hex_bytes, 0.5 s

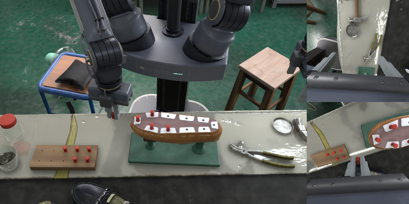R -115 677 568, -1 100 0, 97 1 -23, 11. L 434 630 650, 0 100 0, -4 0 -100, 110. Base. Camera 886, 0 74 67, 100 0 0

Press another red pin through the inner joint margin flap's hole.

AB4D317C5800800800FFF804801802800800800000800800800
